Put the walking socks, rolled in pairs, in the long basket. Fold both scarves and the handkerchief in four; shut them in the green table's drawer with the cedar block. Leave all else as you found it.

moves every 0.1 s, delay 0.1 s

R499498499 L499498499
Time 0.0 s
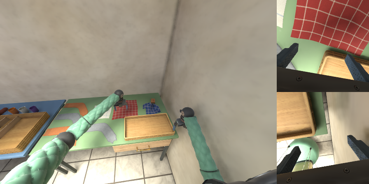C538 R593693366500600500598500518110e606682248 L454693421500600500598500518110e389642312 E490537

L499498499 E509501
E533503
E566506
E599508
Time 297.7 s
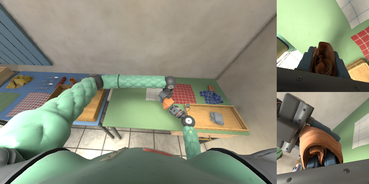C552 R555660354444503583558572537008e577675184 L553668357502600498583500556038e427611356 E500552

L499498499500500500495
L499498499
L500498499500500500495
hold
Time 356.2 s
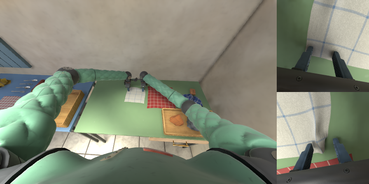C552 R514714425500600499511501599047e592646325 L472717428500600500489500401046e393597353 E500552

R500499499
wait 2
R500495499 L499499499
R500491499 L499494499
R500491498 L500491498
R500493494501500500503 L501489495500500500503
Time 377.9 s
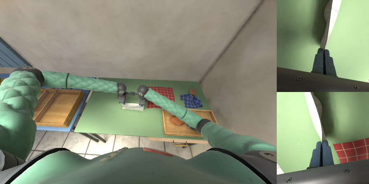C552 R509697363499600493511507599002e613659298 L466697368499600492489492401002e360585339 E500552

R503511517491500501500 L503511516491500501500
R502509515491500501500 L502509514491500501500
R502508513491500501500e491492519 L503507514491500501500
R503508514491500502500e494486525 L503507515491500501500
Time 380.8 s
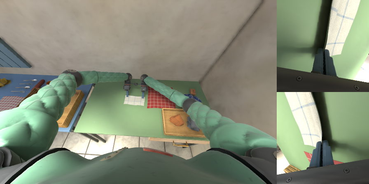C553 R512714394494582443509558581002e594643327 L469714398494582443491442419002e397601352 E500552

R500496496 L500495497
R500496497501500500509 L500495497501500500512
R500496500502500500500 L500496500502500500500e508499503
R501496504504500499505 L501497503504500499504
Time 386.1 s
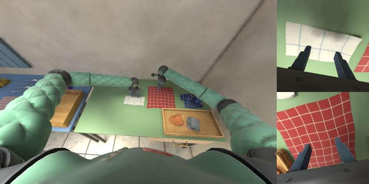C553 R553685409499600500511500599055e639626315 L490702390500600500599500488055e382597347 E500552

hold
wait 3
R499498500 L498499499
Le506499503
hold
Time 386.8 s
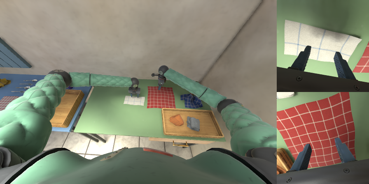C553 R553685409499600500511500599055e639626315 L490703390500600500599500489055e382597347 E500552

R499499499
hold
L499499499
L499502499
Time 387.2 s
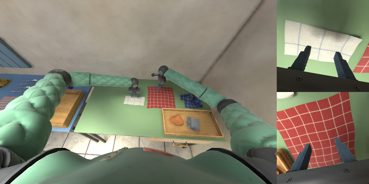C553 R553685409499600500511500599055e639627315 L490703390500600500599500489055e382597348 E500552

L499505498
L498509496
L498512495
L498515495
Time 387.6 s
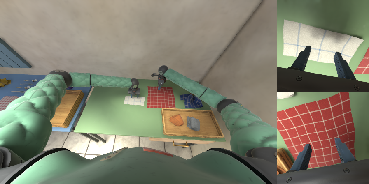C553 R553685409499600500511500599055e639627315 L490705390500600500599500489055e382598347 E500552

L498516496
L497515496
L498514496
L498510497
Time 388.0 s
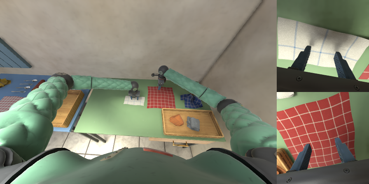C553 R553685409499600500511500599055e639627315 L489713388500600500599500489055e383603345 E500552

L498507498500500501500
L498503498
hold
hold
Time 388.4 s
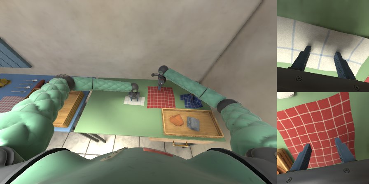C553 R553685409499600500511500599055e638627315 L489716387499600500599501489055e384605345 E500552

hold
L499499499
L499500499
L500502499
L500502499
L499501499
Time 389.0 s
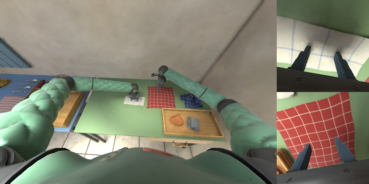C553 R553685409499600500511500599055e639626315 L489717388499600500599501489054e384605345 E500552

L499502499
hold
hold
L499501499500500500500
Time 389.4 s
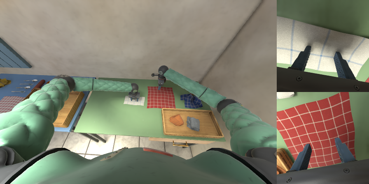C552 R553685410499600500511500599055e638627315 L489717388500600500599500489055e384605345 E500552

hold
hold
L499501498500500500494
hold
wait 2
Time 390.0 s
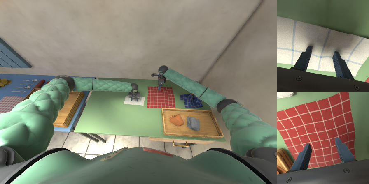C552 R553685410499600500511500599055e638627315 L489717388500600500599500489049e384605345 E500552

L499501498500500500493
hold
hold
hold
L499501498500500500492
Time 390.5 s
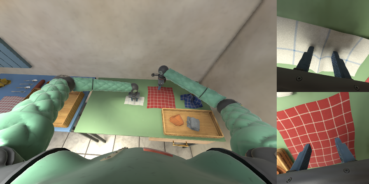C552 R553685410499600500511500599055e638627315 L489717388500600500599500489042e384605345 E500552

hold
hold
hold
L499501498500500500493
hold
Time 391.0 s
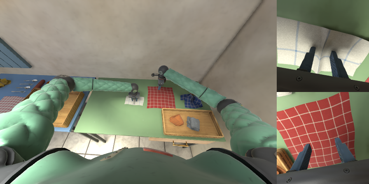C552 R553685410499600500511500599055e638627315 L489717388500600500599500489028e384605345 E500552

hold
hold
L498502498500500500492
hold
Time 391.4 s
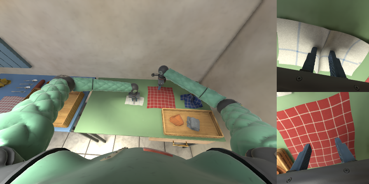C552 R553685410499600500511500599055e638627315 L489717388500600500599500489021e384605345 E500552

L499501498
hold
L499501498500500500493
hold
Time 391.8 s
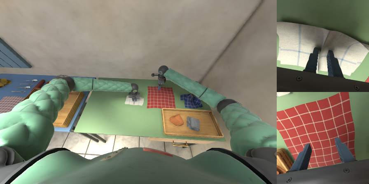C552 R553685410499600500511500599055e638627315 L489717387500600500599500489014e384605345 E500552

hold
R499498499 L498502498
L498501498500500500493
L499501498500500500493
L499502498500500500495
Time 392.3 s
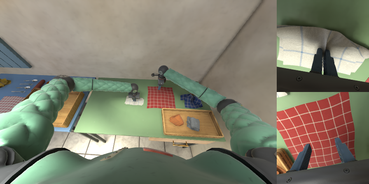C552 R553685410499600500511500599055e638627315 L489717387500600500599500489005e384605345 E500552

hold
L499501498
hold
hold
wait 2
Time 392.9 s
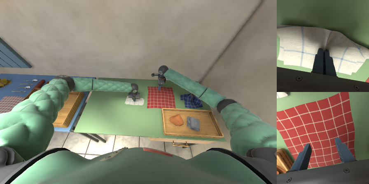C552 R553685410499600500511500599055e638627315 L489717387500600500599500489002e384605345 E500552

L499501497
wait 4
L499498498
L499493498
L499487499
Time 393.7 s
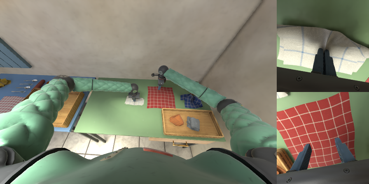C552 R553685410499600500511500599055e638627315 L489717387500600500599500489002e383605345 E500552

L499482499
L499479499
L500477499
L500476500e501489506
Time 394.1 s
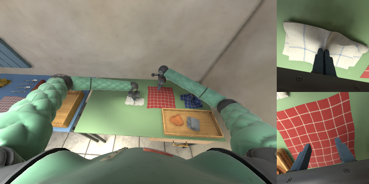C553 R553685409499600500511500599055e639626315 L489710387500600500599500489002e381602345 E500552

L500476500499501500500
L499477499
L499477499
L499478499
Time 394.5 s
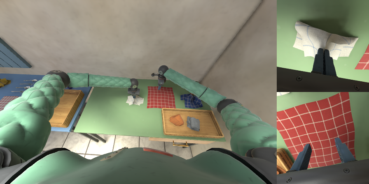C553 R553685409499600500511500599055e638626315 L489700387500600499599500488002e379596346 E500552

L499481499
L499485499
L499489500
L500494499
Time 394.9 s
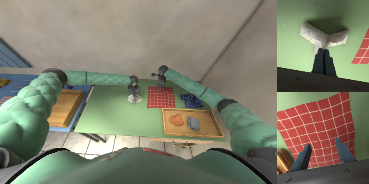C553 R553685409499600500511500599055e639626315 L489692387500600499599500488002e377593347 E500552

L500497499
hold
hold
hold
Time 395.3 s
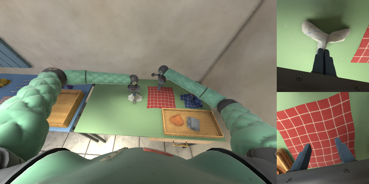C553 R553685409499600500511500599055e639626315 L489692387500600499599500488002e377593347 E500552

hold
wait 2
L499502499
L499505499e507501503
L499508499e507504502
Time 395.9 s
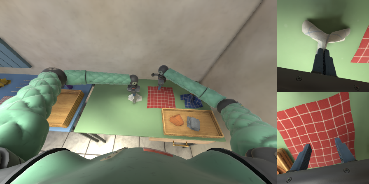C553 R553685409499600500511500599055e639626315 L489693387500600499599500488002e378593347 E500552

L499510499
L499514498
L499514499
L499515499501499500500
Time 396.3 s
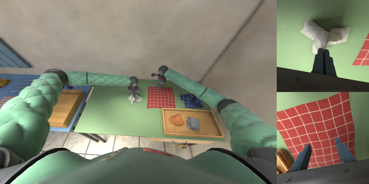C553 R553685409499600500511500599055e639626315 L489698387500600499599500488002e379596346 E500552

L499515499
L499515499
L499514500
L499515499e509508501
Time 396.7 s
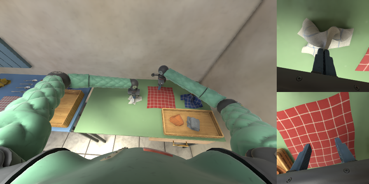C553 R553685409499600500511500599055e639626315 L489705387500600500599500489002e381600345 E500552

L499515499
L499514499
L499512498
L499509499
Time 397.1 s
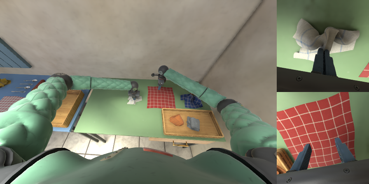C553 R553685409499600500511500599055e638626315 L489712387500600500599500489002e382603345 E500552

L499506499
hold
L499500499
hold
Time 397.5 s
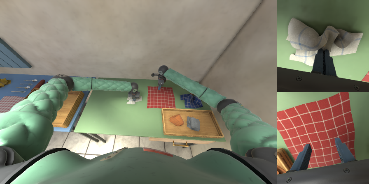C553 R553685409499600500511500599055e639626315 L489715387500600500599500489002e383604345 E500552

hold
L500495501
L500491503
L500486506
L500484508
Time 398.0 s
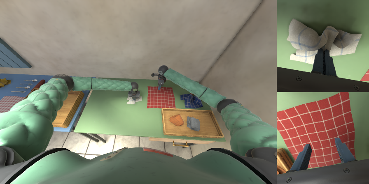C553 R553685409499600500511500599055e638626315 L489712388500600500599500489002e383603345 E500552

L500482511e506491507
L501483513
L501485516
L501488516
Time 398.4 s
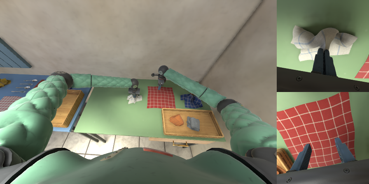C553 R553685409499600500511500599055e639626315 L490706394500600500599500489002e384599348 E500552

L501489519
L502491519
L502493520
L502494521e516498508
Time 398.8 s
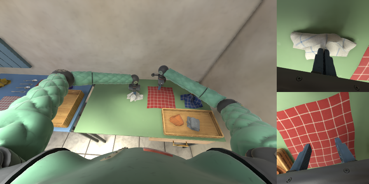C553 R553685409499600500511500599055e638626315 L491702401500600500599500489002e386598349 E500552

L501497521
L501499520
L502502520
L502504519
